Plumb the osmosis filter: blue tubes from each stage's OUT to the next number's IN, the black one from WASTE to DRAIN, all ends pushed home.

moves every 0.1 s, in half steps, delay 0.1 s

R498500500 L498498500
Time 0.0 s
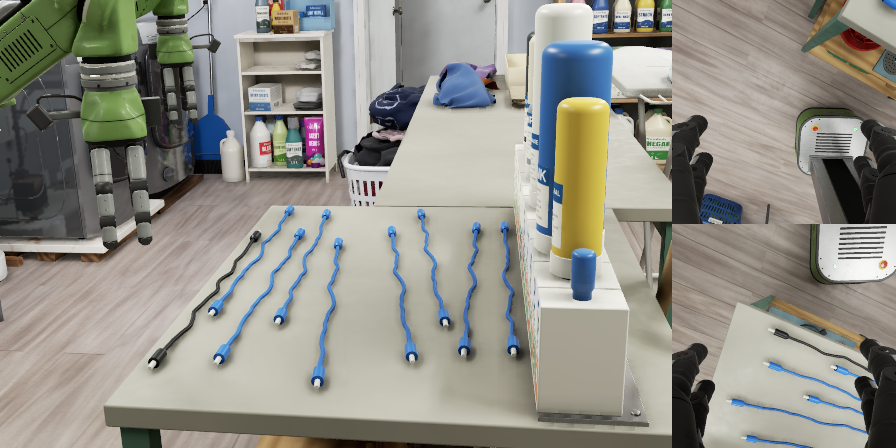C517 R436569488500600500474500597126t518426647i518574647m482574647r482426647e371534519 L421569673500600500526500403126t518574647i518426647m482426647r482574647e359524631

hold
hold
hold
hold
L498500498
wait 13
B503501495
B511502484
R500498500 B523503468
B534504453
B542505442
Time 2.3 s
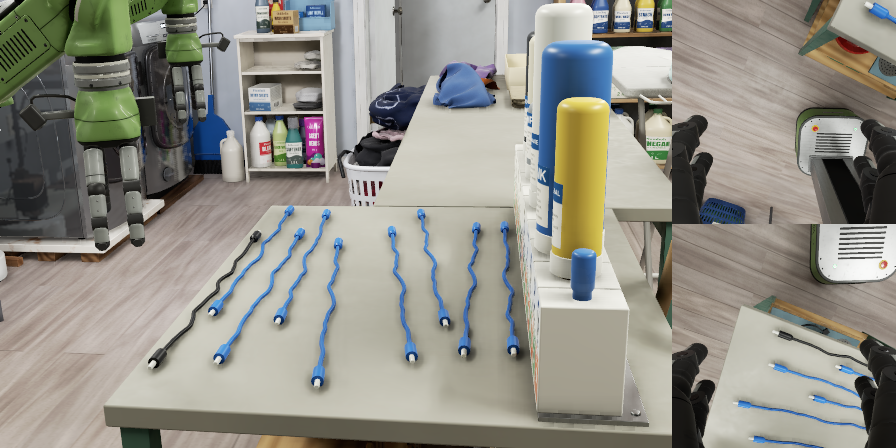C517 R435568485501600500479500598126t518426647i518574647m482574647r482426647e373534519 L429568671501600500521500402126t518574647i518426647m482426647r482574647e367524631

B547505434
B549505430
B549505431
B545504436
B539504444
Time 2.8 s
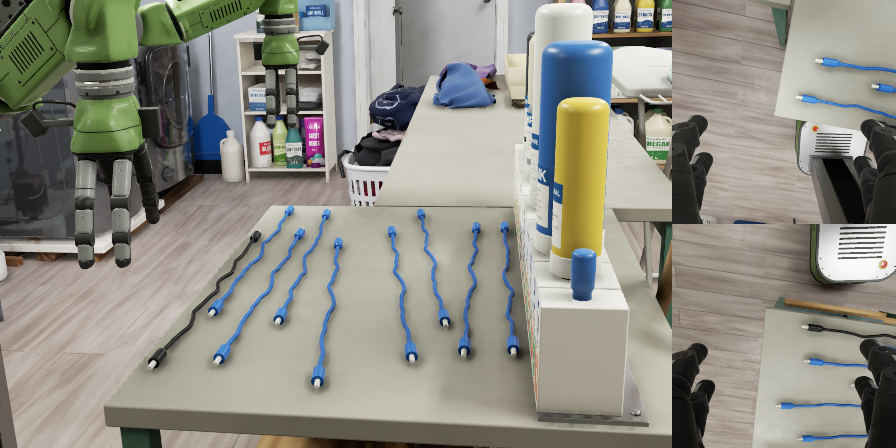C517 R439569471500600500503500600126t518426647i518574647m482574647r482426647e385534518 L478570652499600500497500400126t518574647i518426647m482426647r482574647e406524629

B531503455
B521503470
B509501486
hold
hold
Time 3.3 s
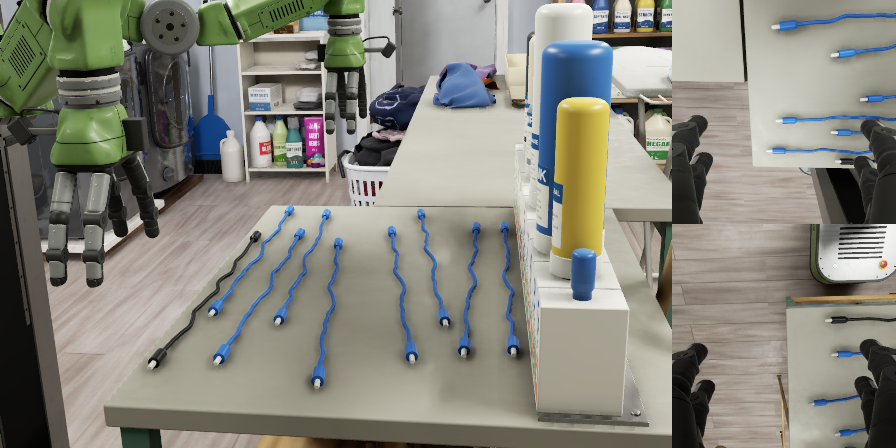C517 R438569460500600500517500598126t518426647i518574647m482574647r482426647e391533516 L503570635499600500483500402126t518574647i518426647m482426647r482574647e428524622

hold
hold
hold
hold
hold
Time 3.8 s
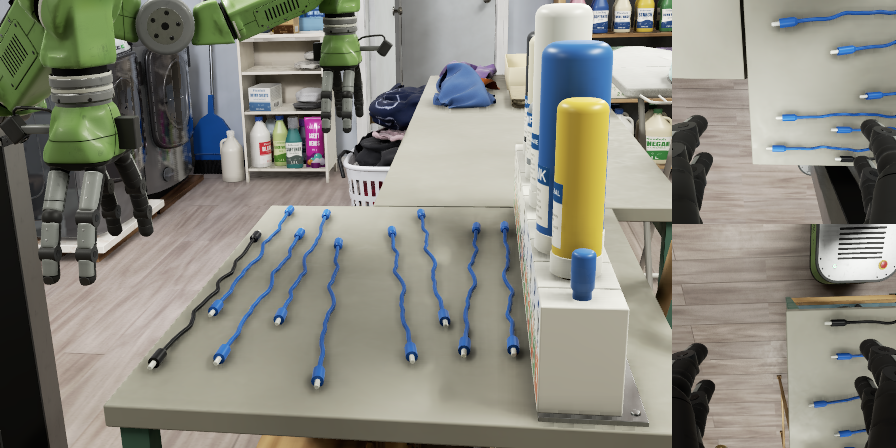C517 R437568461500600500517500599126t518426647i518574647m482574647r482426647e391534516 L501569635500600500483500402126t518574647i518426647m482426647r482574647e428524622

hold
hold
R507496505500506498500t500504500i500496500m500496500r500504500 L498496500500506500500t500495500i500505500m500505500r500495500
R525494513500514498500t500510500i500490500m500490500r500510500 L502496500500516502500t500490500i500510500m500510500r500490500
R549490525498526496500t500512500i500489500m500489500r500511500e510494497 L506494499500530502500t500488500i500512500m500512500r500488500
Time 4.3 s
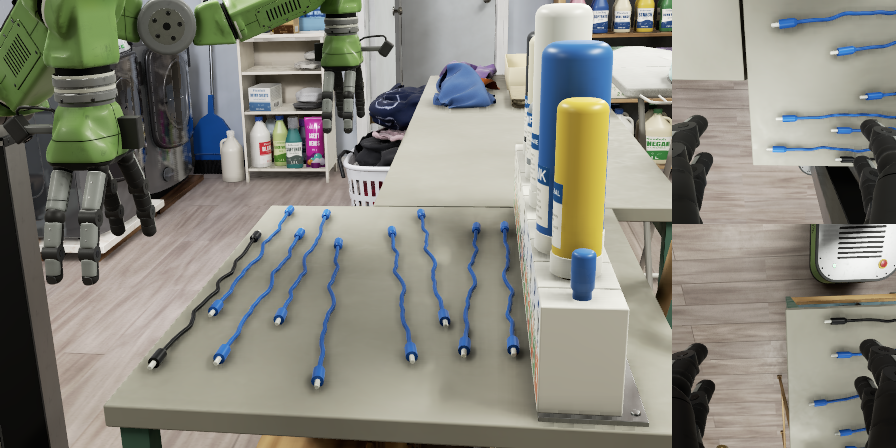C517 R438568461500600500519500598126t518427647i518573647m482573647r482427647e391534516 L502569635500600500481500402126t518573647i518427647m482427647r482573647e428524622

R568484535497536492500t500510500i500489500m500489500r500511500e514492497 L506492501502542504500t500490500i500511500m500511500r500489500
R585480544497546490500t500507500i500489500m500489500r500511500e521494494 L506488501502552504500t500493500i500511500m500511500r500489500
R595478547495552490500t500505500i500489500m500489500r500511500e531494491 L504486502503556506500t500495500i500511500m500511500r500489500
R600476550495554488500t500505500i500489500m500489500r500511500e539490492 L504484502502558504500t500495500i500511500m500511500r500489500
R602476550495554488500t500506499i500489499m500489499r500511499e548486493 L504486502502558504500t500494500i500511499m500511499r500489499e510494499
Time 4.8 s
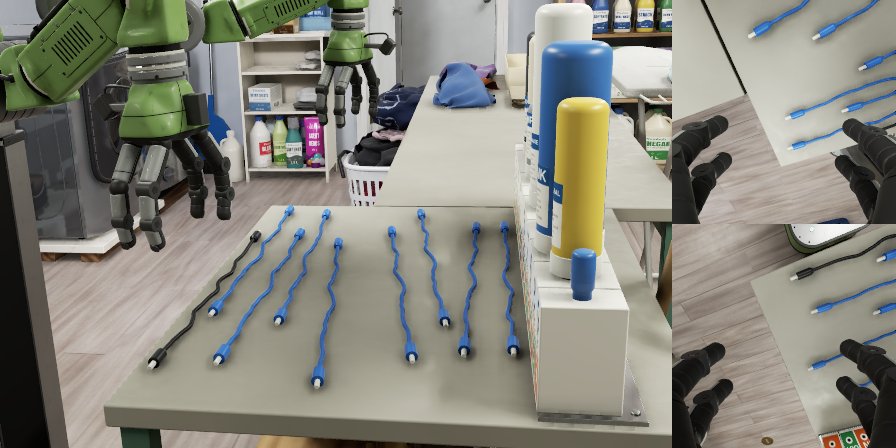C517 R458564471505600496552501585096t518442647i518555647m482555647r482445647e397532514 L504567635497600503444500417095t518557647i518446647m482446647r482554647e432523622

R601476548493554491500t500507500i500489495m500489495r500511495e560488494 L502486502504558504500t500493500i500511494m500511494r500489494e508488497
R603476548493554491500t500508500i500489490m500489490r500512490e572490497 L502486504506558503500t500492500i500512489m500512489r500488489e506490497
R603478548491554491500t500509499i500487485m500487485r500513485e578484500 L502488504504558504500t500491498i500513485m500513485r500487485e504498498
R605476546491554493500t500509495i500489488m500489488r500511488e587476505 L502486504504558502500t500491494i500511489m500511489r500489489e502498498
R605476546489554493500t500509491i500490493m500490493r500510493 L501484506506558501500t500491491i500510494m500510494r500490494
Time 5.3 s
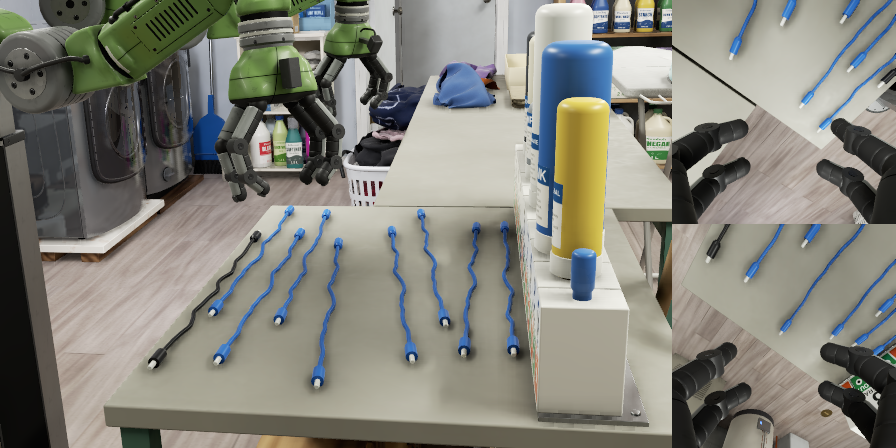C517 R486558484507599485587501549066t518454647i518535637m482535637r482465637e414528513 L505563636496600509409500459065t518546647i518465636m482465636r482535636e434522622

R603476546489554495500t500509488i500490498m500490498r500510498 L499486508506558501500t500491488i500510498m500510498r500490498
R595478541491550495500t500511489i500495500m500495500r500505500 L499486508506558501500t500489489i500505500m500505500r500495500e492502499
R582480534491542495500t500510493i500495500m500495500r500505500 L499488508504558500500t500490493i500505500m500505500r500495500
R559484522494530497500t500508496 L497486510504558500500t500492497i500502500m500502500r500498500
R533488513496518498500t500508499 L497486512506558499500t500492499e490508501
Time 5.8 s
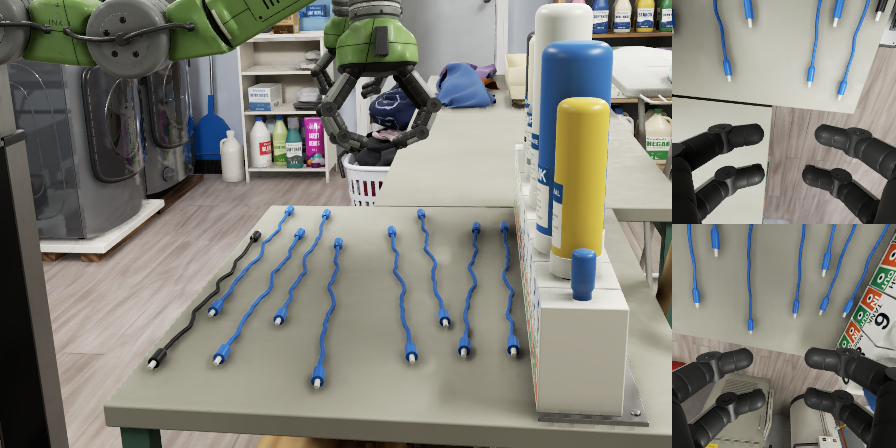C517 R513553495500597474600501504037t518470632i518523631m482523631r482477631e440519517 L506560638502599514401500513036t518529631i518477631m482477631r482523631e432523621

R513494505t500505499i500497499m500497499r500503499 L497486510506558497500t500495499i500503499m500503499r500497499e486502501
R500496500500502498500t500511495i500485492m500485492r500515492e506498499 L499484512506560497500t500489495i500515492m500515492r500485492e492510503
R496498496t500502500i500500501m500500501r500499500 L499484514506560497500t500501500i500501500m500501500r500499500
Ri500504502m500504502r500496502 L501486514504558496500t500501502i500496502m500496502r500504502
L504486516504558496500t500503503
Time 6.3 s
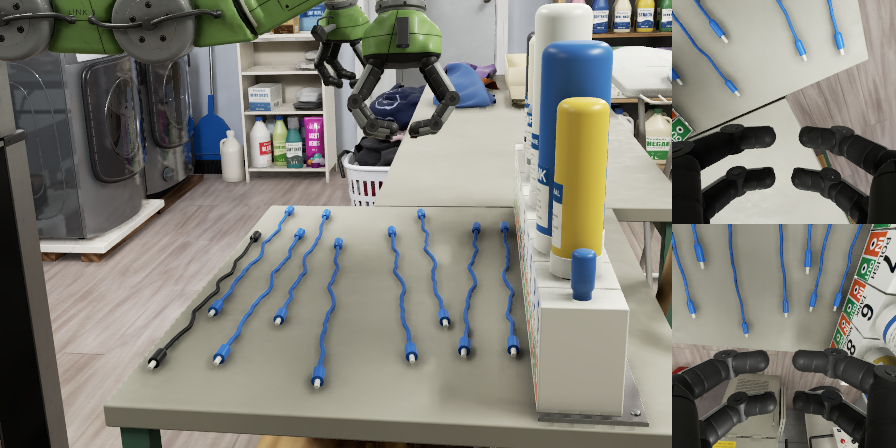C517 R518552497498596472600500496015t518482628i518514627m482514627r482487627e445516518 L506556642512598515423500564015t518518628i518487627m482487627r482513627e429526622

L504486518504558496500t500500501
Rt500499500i500501500m500501500 L504486518504558496500
L504486518504558496500
L504486520501560494500
L506486519501558494500
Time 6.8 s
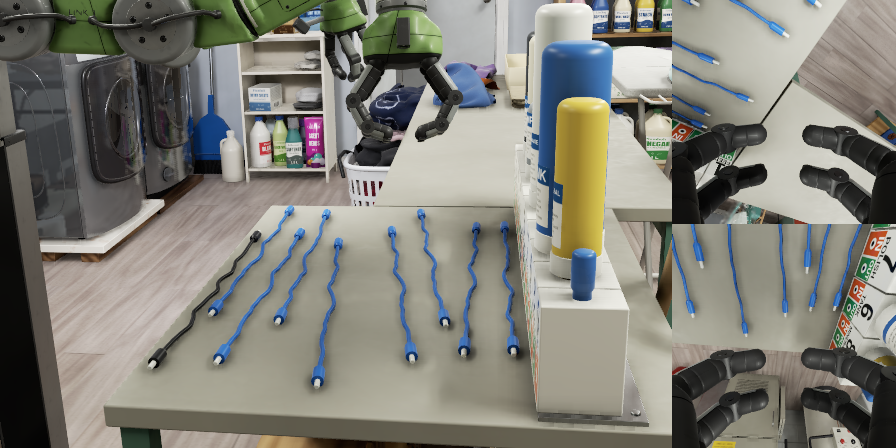C517 R518552497499596472600500496026t518479630i518521630m482521630r482479631e445516518 L508553646523597508467500594026t518521631i518479630m482479630r482521630e428530625

L506488518502554496500
L508488515502548496500
L505492512500534496500
L501494506500520496500
L498494502500510498500
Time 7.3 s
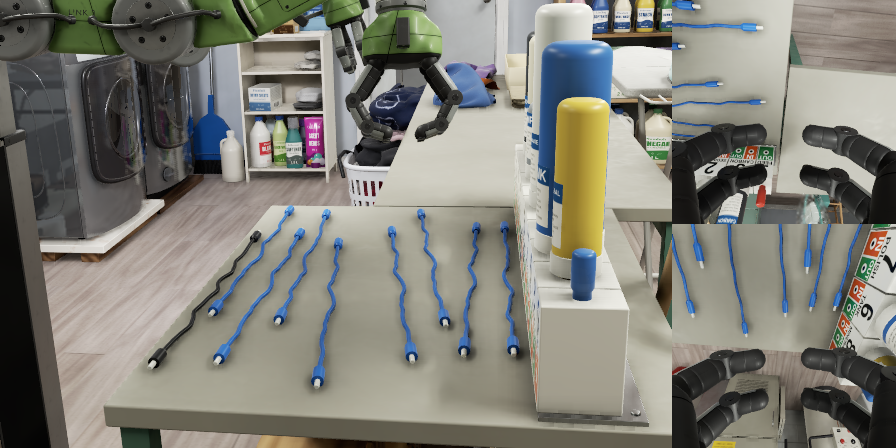C517 R518552497499596472600500496026t518479630i518521630m482521630r482479631e445516518 L511550651528596496513500599026t518521631i518479630m482479630r482521630e431529629

hold
hold
hold
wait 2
R496498498 L496498498
hold
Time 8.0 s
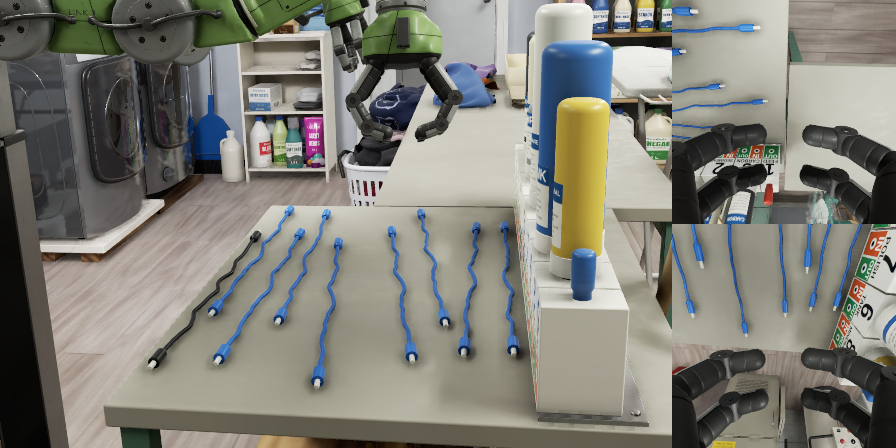C517 R518552497499596472600500496026t518479630i518521630m482521630r482479631e445516518 L511549651529596495517500598026t518521631i518479630m482479630r482521630e431529629

hold
L498498498
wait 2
R498504500 L498504498
R498516500e502516500 L498514498e500512500
R496528498e502530500 L498526498e502526500
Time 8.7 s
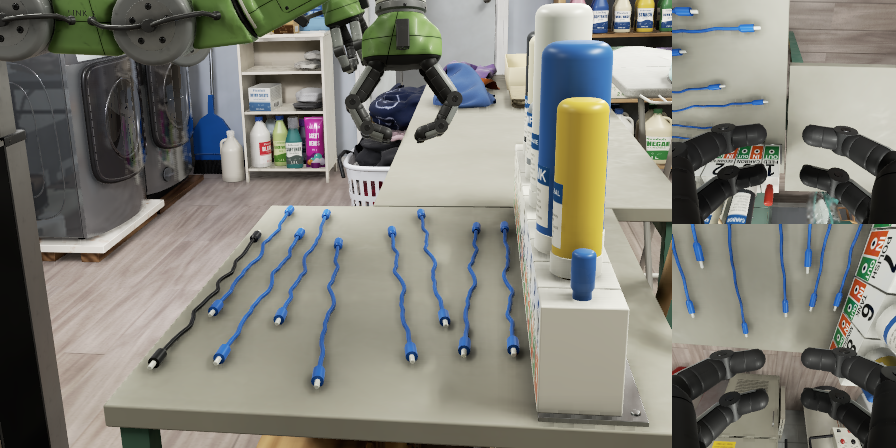C517 R518553497499596472600500496026t518479630i518521630m482521630r482479631e445516518 L511550651529596495517500598026t518521631i518479630m482479630r482521630e431530629

R496538498e502540500 L496538500e502538500
R498546498e502546500 L498546500e502546500
R498552500e502550500 L498552498e500550500
R498550500e502548500 L498550498e502550500
R498546500e502546500 L498546498e502548500
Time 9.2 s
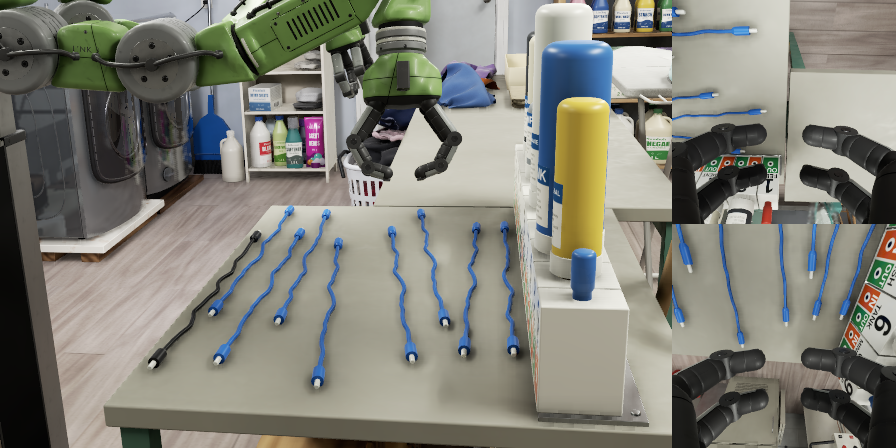C517 R518565497499596472600500496026t518479630i518521630m482521630r482479631e445527518 L511563651529596495517500599026t518521631i518479630m482479630r482521630e431540629

R496542498e502544500 L498542500e502544500
R496540498e502544500 L496540500e502542500
R498540498e502542500 L496540500e502542500
R498542500e502542500 L498540498e504542500
R498540500e502540500 L498540498e504542500
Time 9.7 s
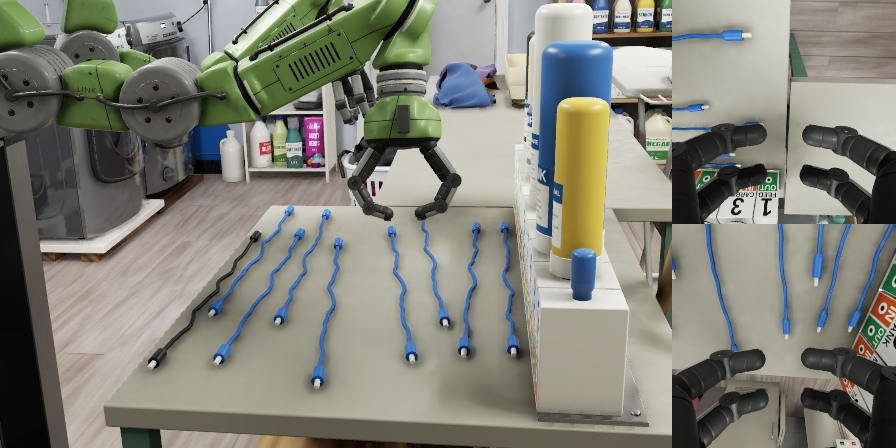C517 R518577496499596472600500496026t518479630i518521630m482521630r482479631e445540518 L511575651529596495517500599026t518521631i518479630m482479630r482521630e431552629

R498538498e502540500 L498538498e504540500
R498538498e502540500 L498538500e502540500
R496540498e502542500 L498538500e502540500
R496540500e502542500 L498540498e502542500
R498540500e502542500 L498540498e502542500
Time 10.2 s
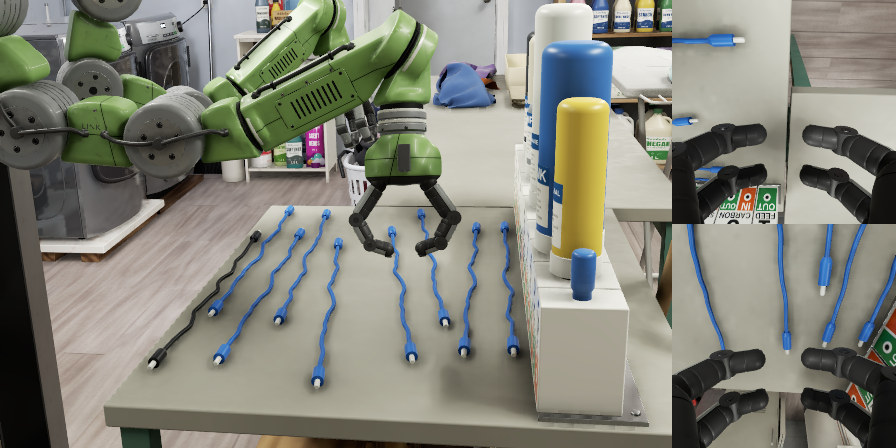C517 R517588496499596472600500496026t518479630i518521630m482521630r482479631e445551518 L511586651529596495517500599026t518521631i518479630m482479630r482521630e431564629

R498536500e502538500 L498536500e504538500
R498526498e502530500 L498526500e504532502
R498514498e504520500 L498512498e506520501
Re504508500
hold
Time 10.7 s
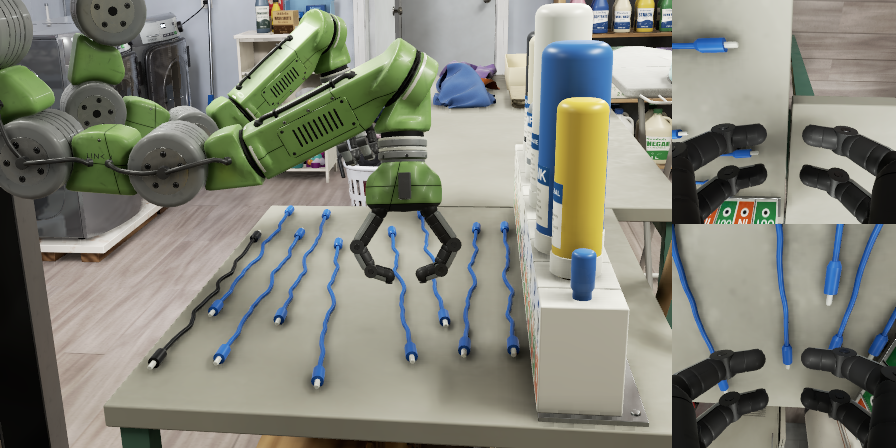C517 R518596496499596472600500496026t518479630i518521630m482521630r482479631e445560518 L511593651529596495517500599026t518521631i518479630m482479630r482521630e431573629

hold
hold
L498500500
Rm500489504r500511504
hold
Rm500488504r500512504
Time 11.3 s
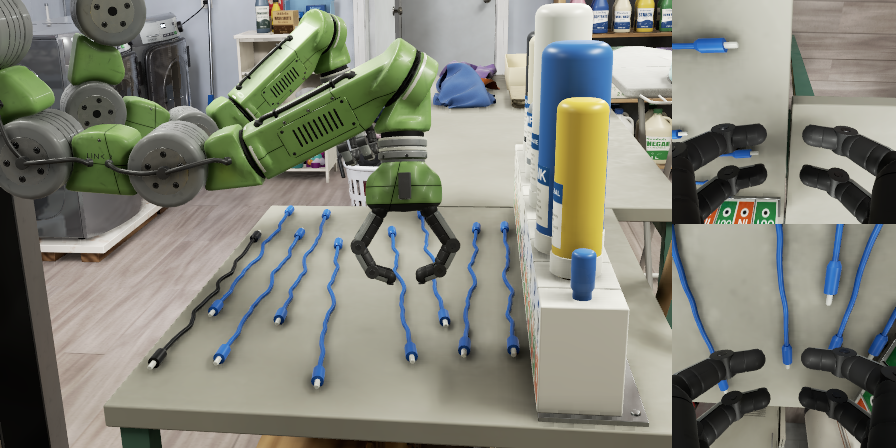C517 R518596496499596472600500496026t518479630i518521630m482517633r482483633e445560518 L511593651529596495517500599026t518521631i518479630m482479630r482521630e431573629

Rm500492504r500508504
Rm500497505r500503505
Rm500501505r500499505
Rm500504506r500495506
Rm500506506r500494506
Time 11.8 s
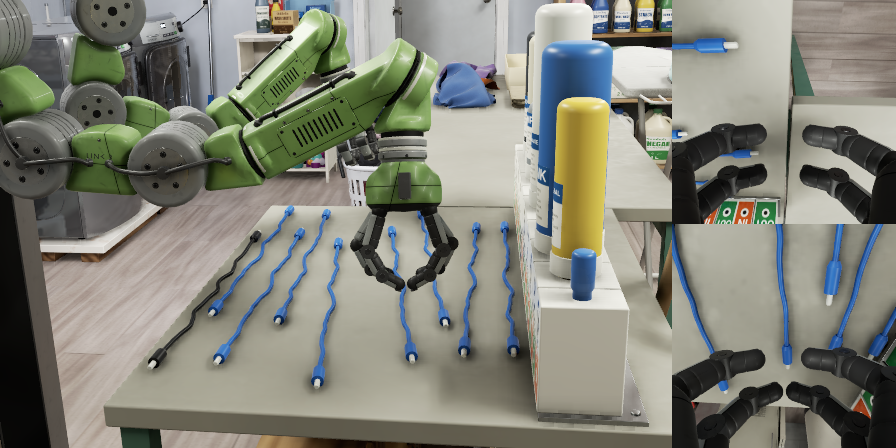C517 R518596496499596472600500496026t518479630i518521630m482510640r482490640e445560518 L511593651529596495517500599026t518521631i518479630m482479630r482521630e431573629

Rm500506505r500494505
Rr500497503
hold
hold
R498510500
R500524502500498500500
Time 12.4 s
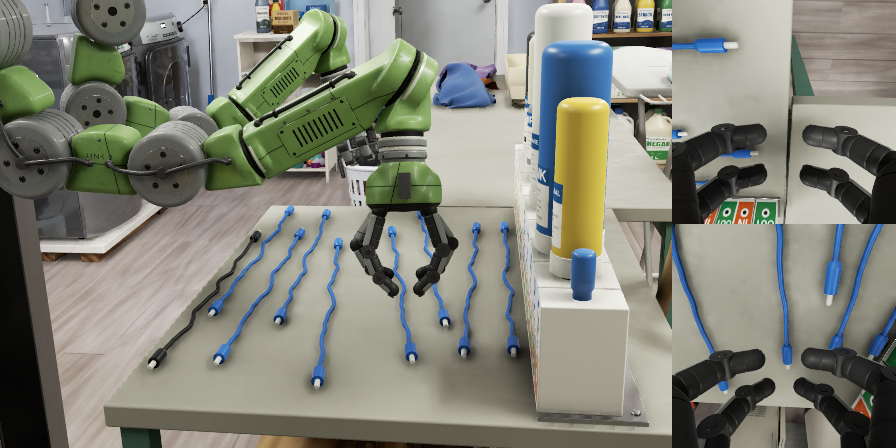C517 R518596496499596472600500496026t518479630i518521630m482516646r482484647e445560518 L511593651529596495517500599026t518521631i518479630m482479630r482521630e431573629

R500544502502496500500
R500558502
R500556502500498498500
R500544500
R498532500
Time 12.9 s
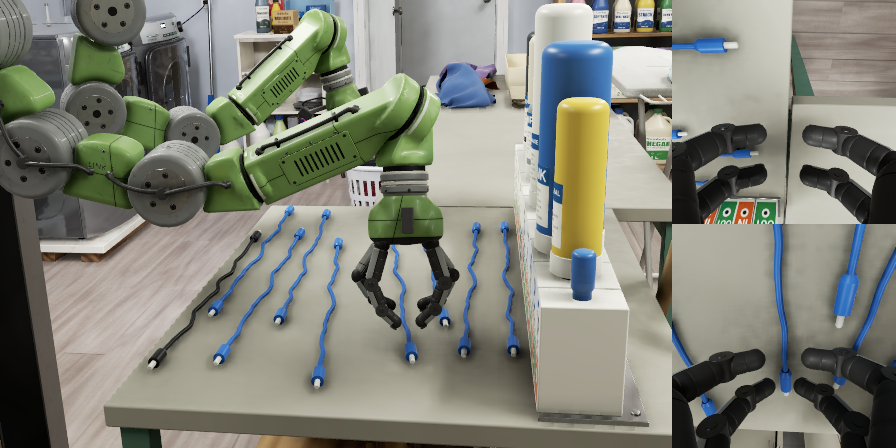C517 R518608497499596472600500498026t518479630i518521630m482516646r482484647e444567518 L511593651529596495517500599026t518521631i518479630m482479630r482521630e431573629

R498520500
R498510500
R498502498
hold
hold
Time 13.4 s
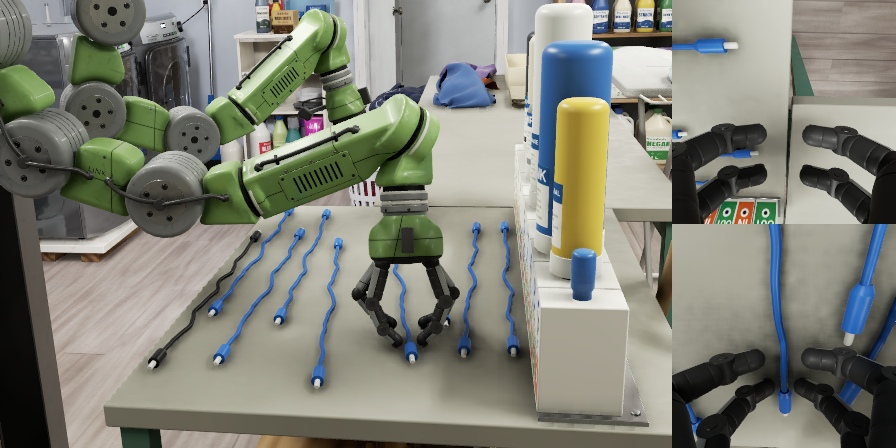C517 R518613497500596472600500498026t518479630i518521630m482516646r482484646e443570518 L511593651529596495517500599026t518521631i518479630m482479630r482521630e431573629

Rr500499500
R498502498
hold
Rr500499501
Rm500500501
hold
Rm500501502r500498502
R498504498
Rm500502501
R496506498m500503500
Rm500504499r500499500
hold
R498506498r500497499
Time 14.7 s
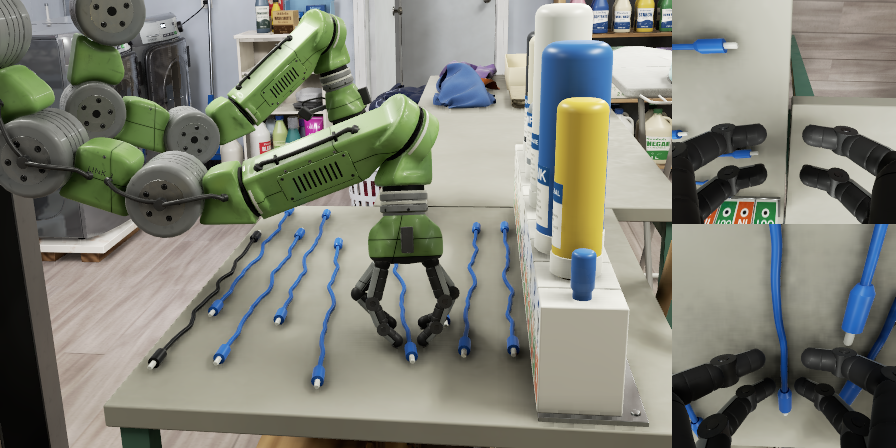C517 R518613497500596472600500498026t518479630i518521630m482517647r482484647e443570518 L511593651529596495517500599026t518521631i518479630m482479630r482521630e431573629

Rm500501499
R498500498m500499500
R498494498m500498501r500497502
Rm500496502r500498503
Rm500497501r500501501
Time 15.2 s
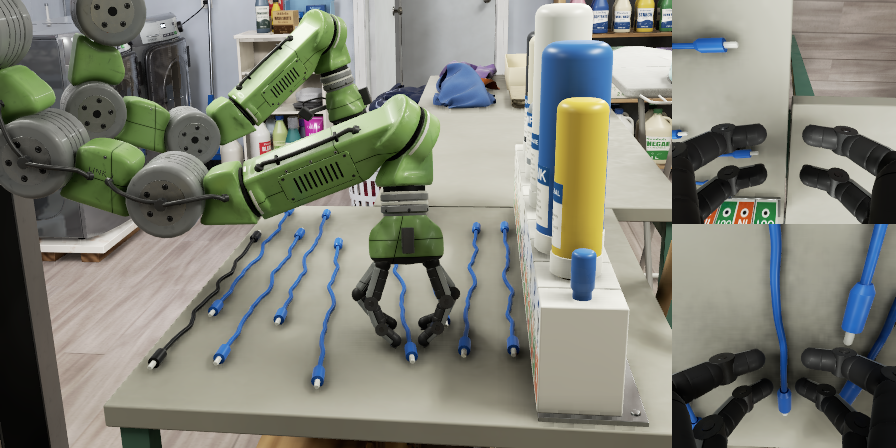C517 R519613497500596472600500498027t518479630i518521630m482517646r482481647e443570518 L511593651529596495517500599026t518521631i518479630m482479630r482521630e431573629

R496502500m500499500r500503499
Rr500504498
R498502500m500501500r500504499
R498498498m500502500r500502500
Rm500504500r500500501
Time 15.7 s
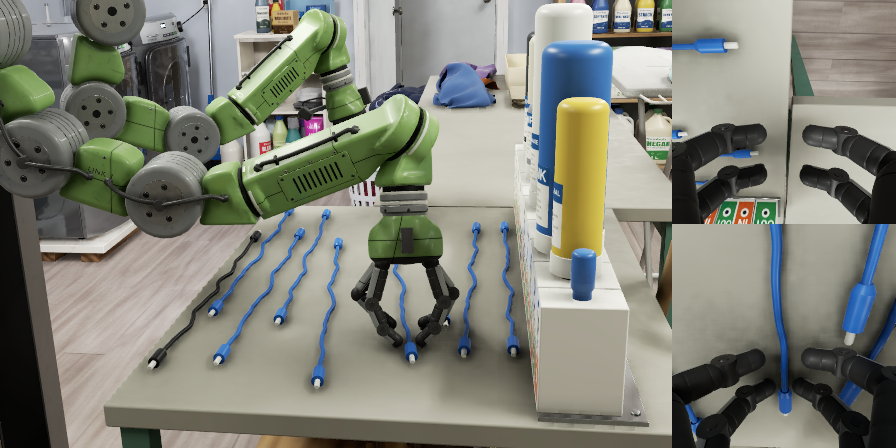C517 R518613497500596472600500498026t518479631i518521630m482515646r482485646e443570518 L511593651529596495517500599026t518521631i518479630m482479630r482521630e431573629

R498496500r500499500
R500498500m500501500r500499500
R500504500m500499500r500499500
R498506498m500498500
Rm500498500
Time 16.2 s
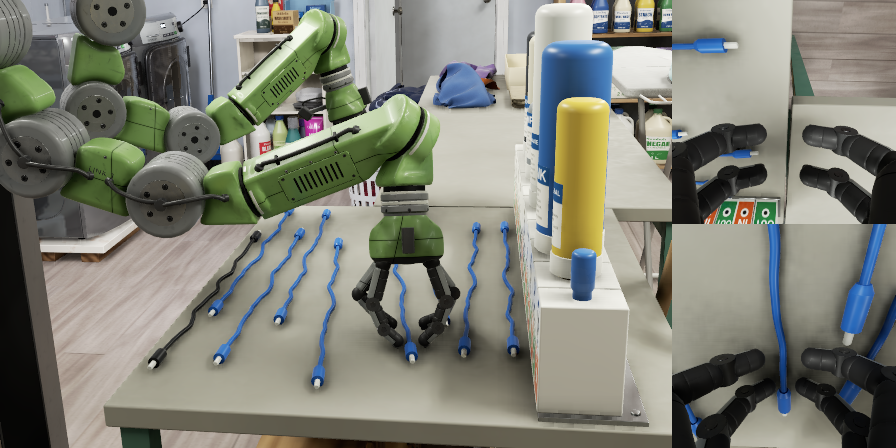C517 R519613497500596472600500498027t518479630i518521630m482518646r482484646e443570518 L511593651529596495517500599026t518521631i518479630m482479630r482521630e431573629

Rm500497500
Rm500496500r500499501
Rm500494500r500502501
Rm500475488r500521490
Rm500477488
R498504498m500482489
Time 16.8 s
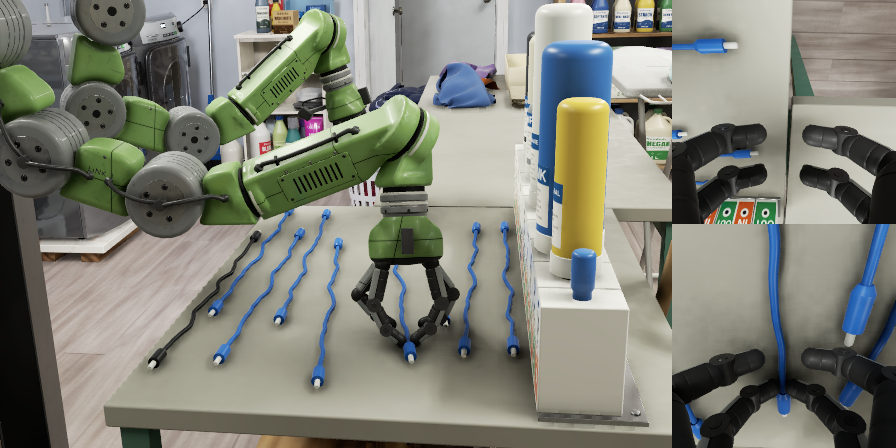C517 R518613497500596472600500498027t518479630i518521630m482507644r482489645e443570518 L511593651529596495517500599026t518521631i518479630m482479630r482521630e431573629

Rr500516492
Rr500517492
hold
hold
hold
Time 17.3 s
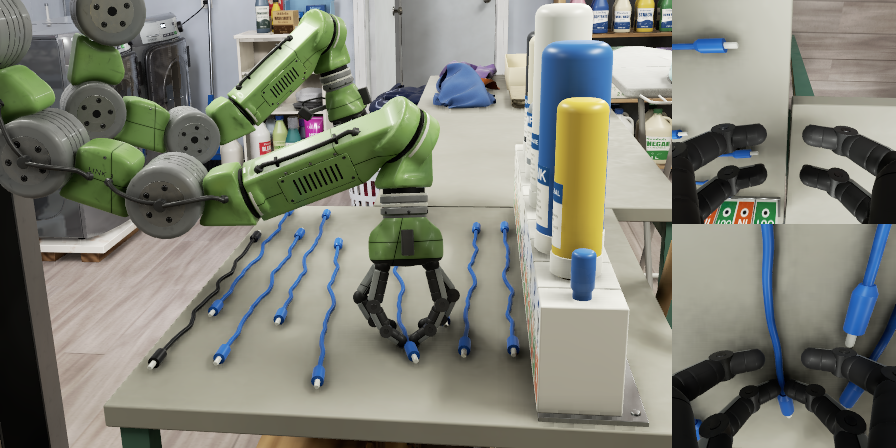C517 R518613497500596472600500498027t518478630i518521630m482507643r482489644e443570518 L511593651529596495517500599026t518521631i518479630m482479630r482521630e431573629

hold
R498486500500498500500
R498468498500496500500
R497438494500488500500
R495418486500478500500
R493432469500464500500
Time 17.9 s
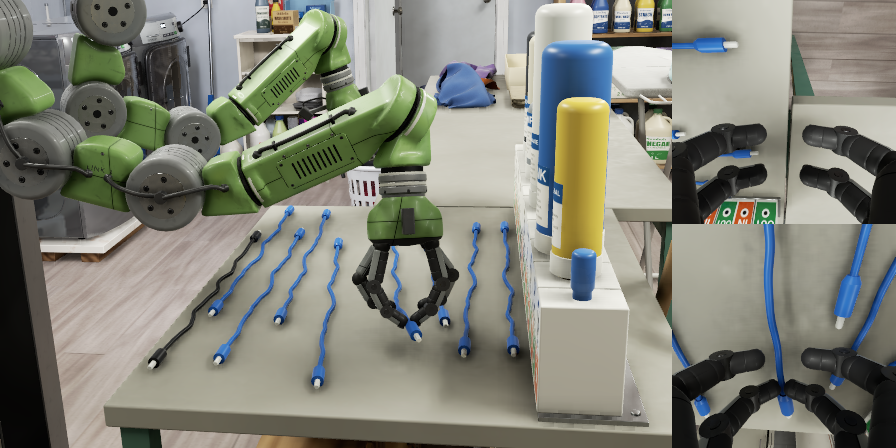C517 R518604496502596472600500505027t518479630i518521630m482507643r482489644e443568518 L511593651529596495517500599026t518521631i518479630m482479630r482521630e431573629

R493464450500450500500
R492488441500444502500
R494500438500442502500
R495504436500442500500
R495506436500442500500
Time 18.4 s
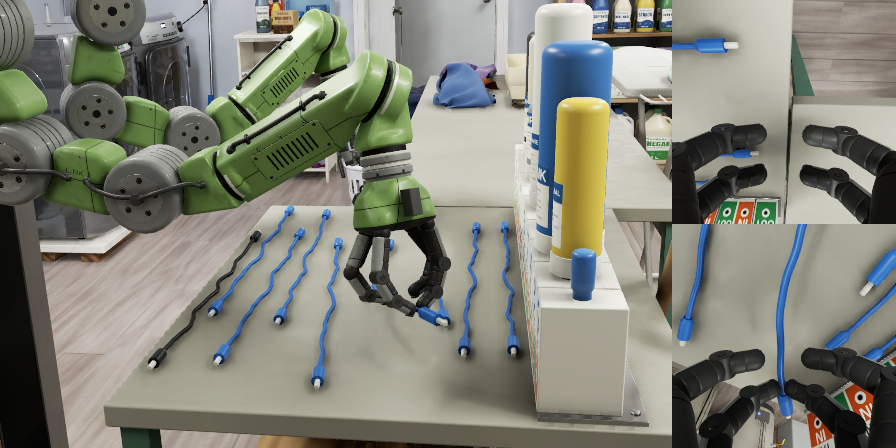C517 R517598483514596476586500551027t518479630i518521630m482507643r482489644e439566512 L511593651529596495517500599026t518521631i518479630m482479630r482521630e431573629

R495504436500442500500
R495504436500442500500
R499508434500442498500
R505512435500444498500
R519522448500452500500
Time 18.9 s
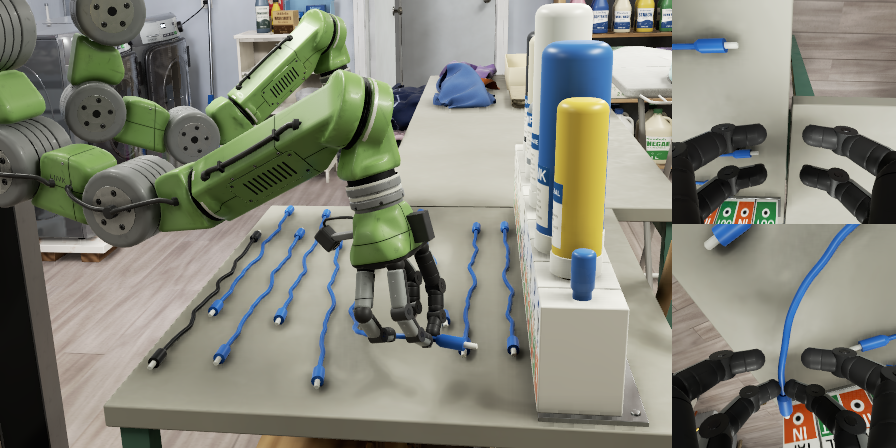C517 R518600465524596488547500588027t518479630i518521630m482507643r482489644e436567502 L511593651529596495517500599026t518521631i518479630m482479630r482521630e431573629

R530532463500462500500
R532528479500476498500
R527516489498488498500
R516504498
R504498502
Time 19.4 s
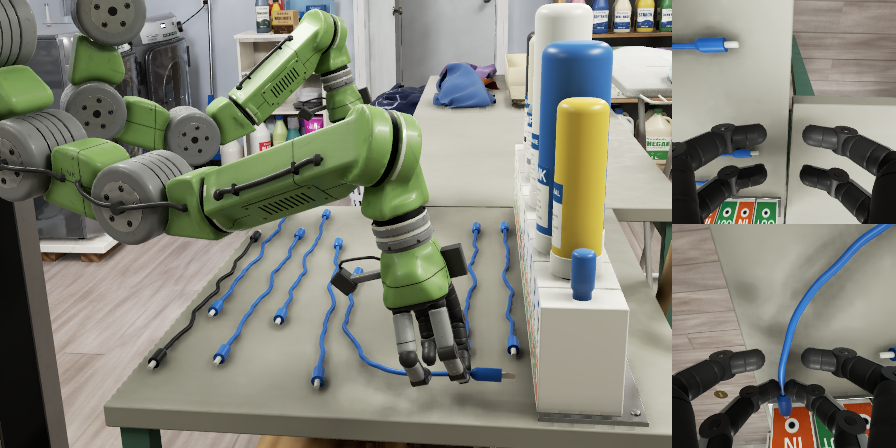C517 R526606458526596494523500597027t518479630i518521630m482507643r482489644e441564494 L511593650529596495517500599026t518521631i518479630m482479630r482521630e431573629

hold
hold
hold
R504498502
R508498501
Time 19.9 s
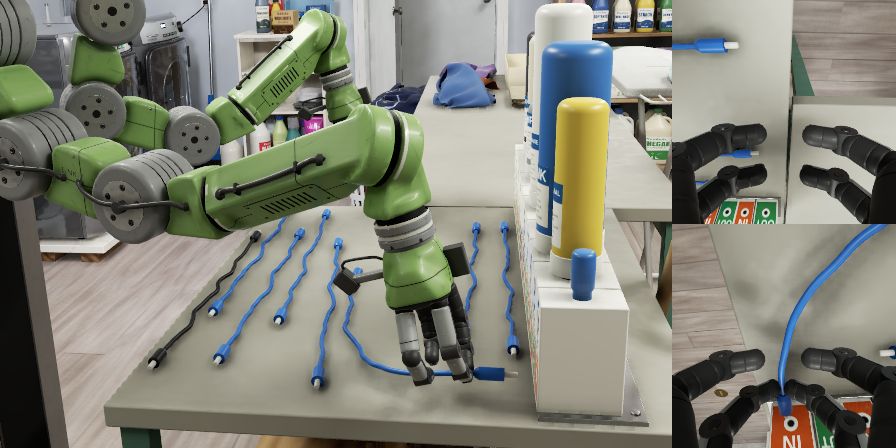C517 R526606458527596493523500597027t518479630i518521630m482507643r482489644e441564494 L511593651529596495517500599026t518521631i518479630m482479630r482521630e431573629

R512496501
R514496501500498502500
R512496501
R508500499
R508502497
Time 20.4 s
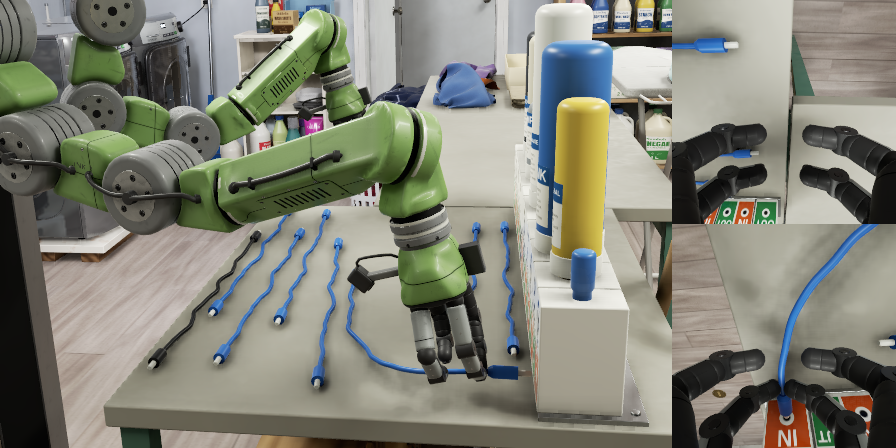C517 R530606458526596494522500597027t518479630i518521630m482507643r482489644e445561494 L511593651529596495517500599026t518521631i518479630m482479630r482521630e431573629

R508502499
R508500499
R510496499
hold
hold
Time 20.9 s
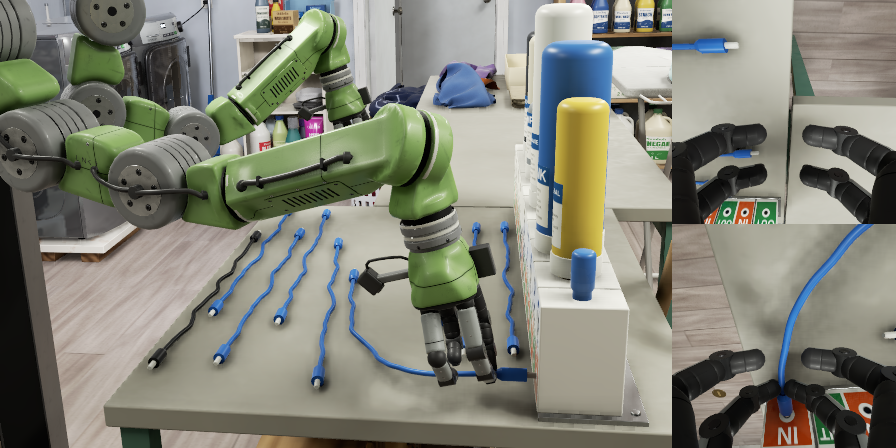C517 R532606457526596494523500597027t518479630i518521630m482507643r482489644e447560493 L511593651529596495517500599026t518521631i518479630m482479630r482521630e431573629

R502498500500500498500
hold
R502498500
R510498499
R518496496
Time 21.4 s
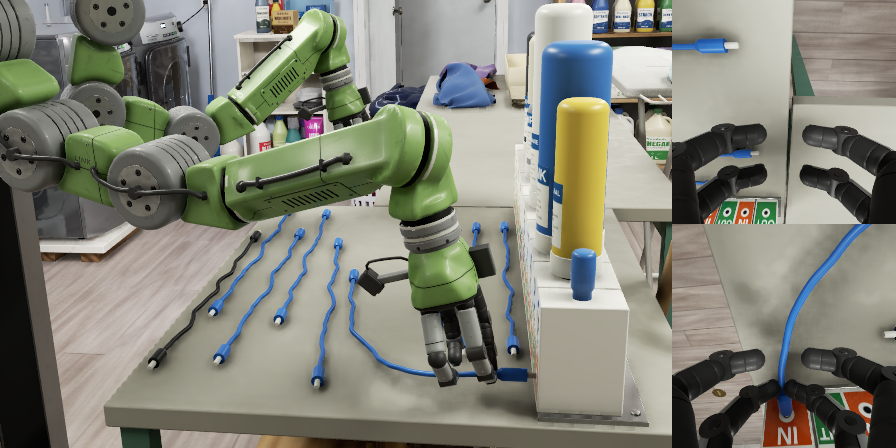C517 R532606457526596494523500597027t518479630i518521630m482507643r482489644e447560493 L511593651529596495517500599026t518521631i518479630m482479630r482521630e431573629

R524496496
R530494497m500483490
R532494497m500481489
R530494495m500480489r500517492
R529494493
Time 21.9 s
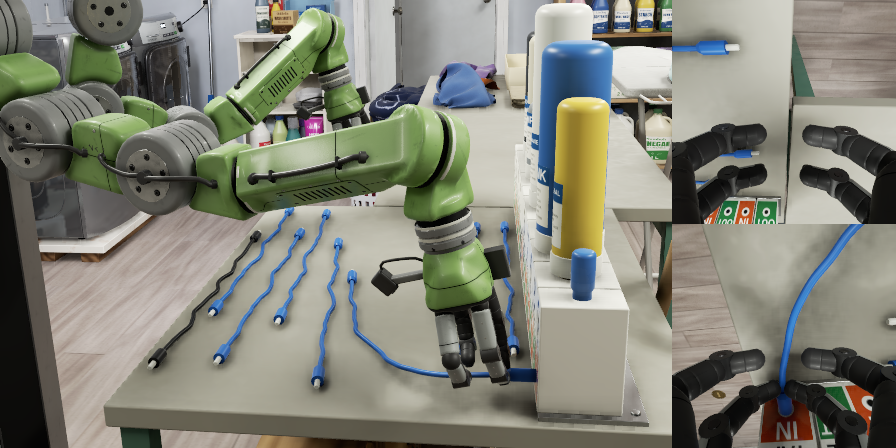C517 R536607457525597495523499597027t518479630i518521630m482507643r482489643e451556492 L510593651529595495517500598026t518521631i518479630m482479630r482521630e431573629

R525494493
R519494494
R512494497
R506496497
R502496498
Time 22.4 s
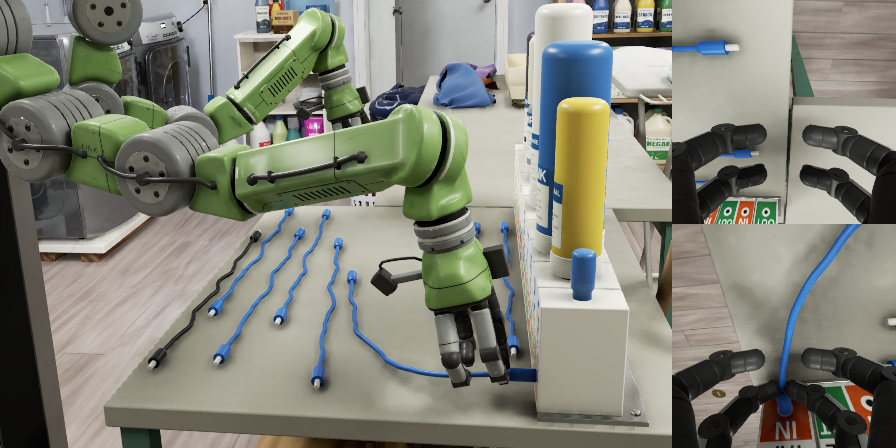C517 R535607457526596494523500597027t518479630i518521630m482507643r482489643e450556492 L510593651529596495517500599026t518521631i518479630m482479630r482521630e431573629

R502494500
hold
Rm500479488r500518492
Rm500479487r500518491
Rm500478487
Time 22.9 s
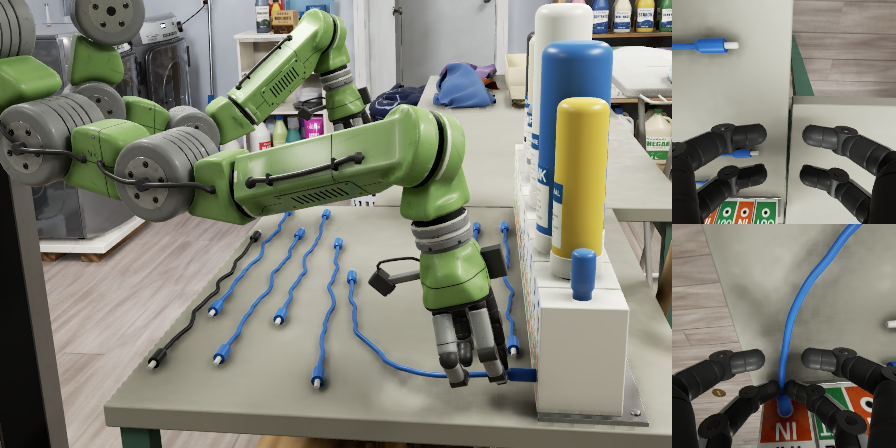C517 R535607457526596494523500597027t518479630i518521630m482507643r482489643e449557492 L510593651529596495517500599026t518521631i518479630m482479630r482521630e431573629

Rm500502499r500495503
Rm500516501
Rm500515500
Rm500515501
Rm500502501
Rm500497501
